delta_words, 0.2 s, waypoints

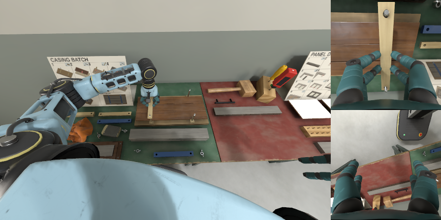R 439 327 6, 0 100 0, -96 0 27, 112, tips 19 -66 131, 19 66 131, -19 66 131, -19 -66 131. L -85 516 373, -4 100 -4, -100 -5 -3, 18, tips 19 17 130, 19 -17 130, -19 -17 130, -19 17 130. Base. Head 16 58. Camera 617, 0 85 53, 100 0 0

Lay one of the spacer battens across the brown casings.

R right 0 tipaway 0i500500500r500500500 L right 1 down 2 away 1 tipaway 0 close 15t500488495i500520491m500519491r500480491 B500500500
